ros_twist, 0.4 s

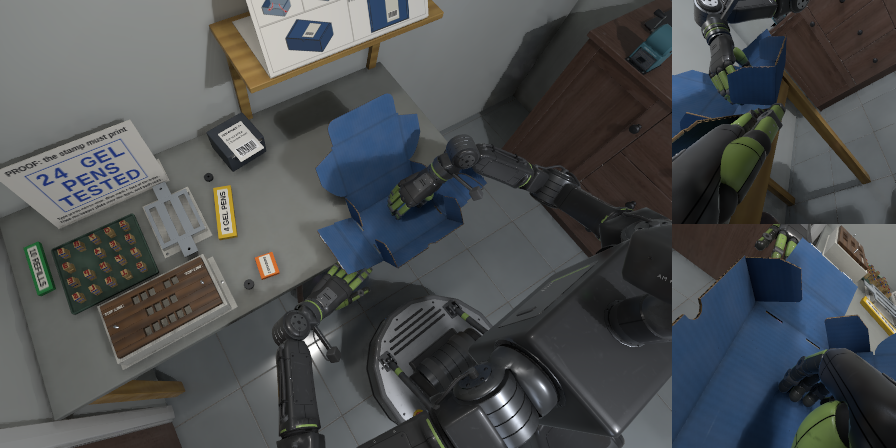R 436 -43 757, 1 0 -100, 14 99 0, 56, tips 15 13 124, 21 85 125, 4 83 125, -13 85 122, -28 87 109. L 356 244 713, 6 -31 -95, -18 93 -32, 29, tips 55 -104 74, 27 -144 97, 5 -152 104, -18 -145 97, -40 -123 85. Base. Camera 223 429 1668, 29 -28 -91, -59 -81 6

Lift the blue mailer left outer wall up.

right_twist: {linear: {x: 0.000, y: 0.000, z: 0.000}, angular: {x: 0.00, y: 0.00, z: 0.00}}
right_gripper: {position: 0.059}
right_thumb: {thumb_x: 0.000, thumb_y: 0.000, thumb_z: 0.000}
right_index: {index_x: 0.000, index_y: 0.000, index_z: 0.000}
right_middle: {middle_x: 0.000, middle_y: 0.000, middle_z: 0.000}
right_ring: {ring_x: 0.000, ring_y: 0.000, ring_z: 0.000}
right_little: {little_x: 0.000, little_y: 0.000, little_z: 0.000}
left_twist: {linear: {x: 0.051, y: -0.033, z: 0.123}, angular: {x: 0.44, y: 0.06, z: -0.28}}
left_gripper: {position: 0.030}
left_thumb: {thumb_x: 0.000, thumb_y: 0.000, thumb_z: 0.000}
left_index: {index_x: 0.000, index_y: 0.000, index_z: 0.000}
left_middle: {middle_x: 0.000, middle_y: 0.000, middle_z: 0.000}
left_ring: {ring_x: 0.000, ring_y: 0.000, ring_z: 0.000}
left_little: {little_x: 0.000, little_y: 0.000, little_z: 0.000}
cmd_vel: {linear: {x: 0.000, y: 0.000}, angular: {z: 0.000}}
